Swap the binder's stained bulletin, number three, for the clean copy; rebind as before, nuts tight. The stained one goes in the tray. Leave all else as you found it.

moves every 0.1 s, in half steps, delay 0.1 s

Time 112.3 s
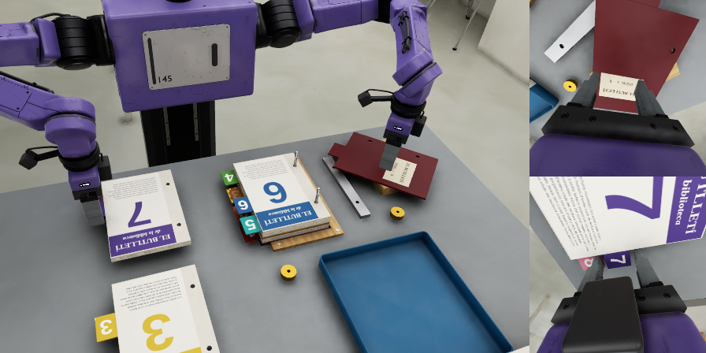C543 R426673405500600500532500405058e350606437 L583665446500600500544500590064e589607530

hold
R503478500
R513458501
R538450504
R568456507
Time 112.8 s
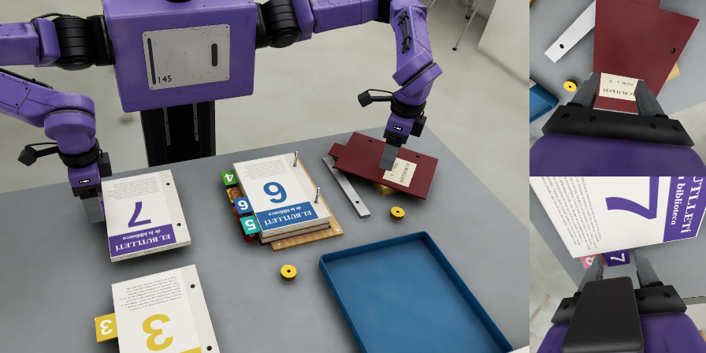C543 R427669405500600500532500405058e350605437 L583665446500600500544500590064e589607530

R601468511e585444452
R628474512e609440444
R643480516e626444444
R652482515e638450449
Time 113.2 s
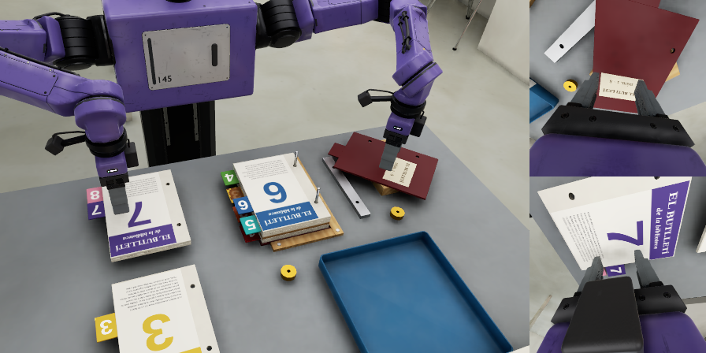C543 R442664406499600500532500405058e361597431 L583665446500600500544500590064e589607530

R655482518e643458458
R657482518e645468468
R657482518e647476477
R656484517e645484487
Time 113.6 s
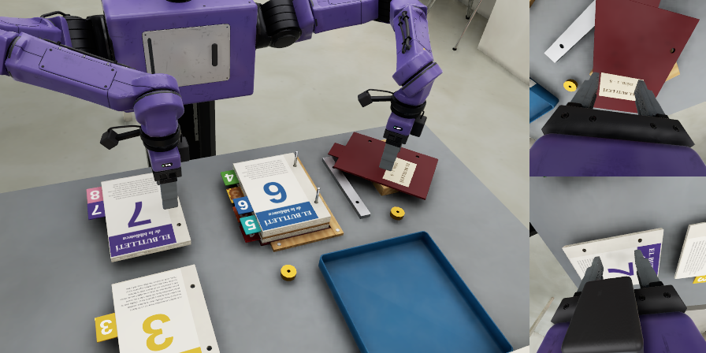C543 R466661408499600500532501405058e383589423 L583665446500600500544500590064e589607530

R650484517e641492494
R643486516e633500503
R625498515e616508506
R602510512e596516507
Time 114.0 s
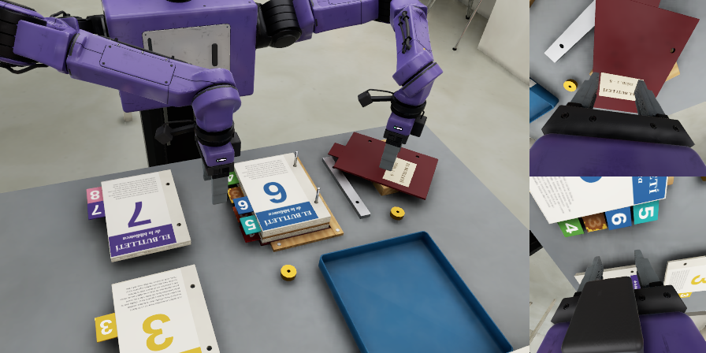C543 R489659410499600500532501405058e405587421 L583665446500600500544500590064e589607530

R568526507
R537534502
R514530500
hold
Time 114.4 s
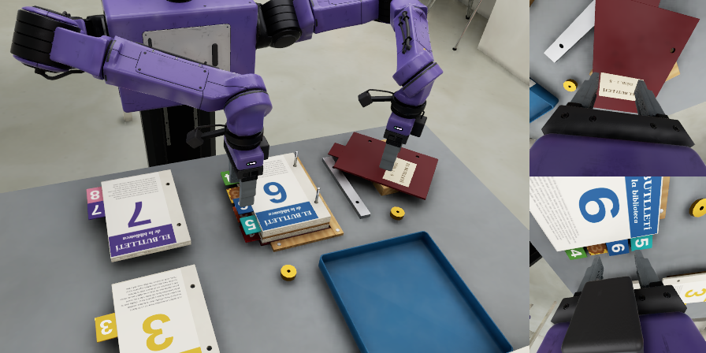C543 R499662411499600501533501405058e418590422 L583665446500600500544500590064e589607530

hold
hold
hold
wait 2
R501512501
